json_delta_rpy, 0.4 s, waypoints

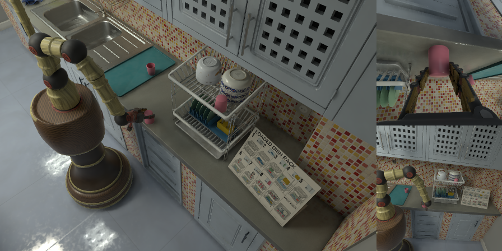R 485 -163 70, 57 51 -65, -67 74 0, 55. Base. Camera 368 -1328 1424, 19 58 -79, 95 -31 0

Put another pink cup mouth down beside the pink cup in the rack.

{"arm": {"position": {"x": -0.2, "y": 1.1, "z": 37.3}, "rotation": {"roll": -0.1, "pitch": -0.1, "yaw": 0.1}, "grip": 0.35}, "base": {"forward": -0.1, "left": 0.2, "turn_left": 0.0}}
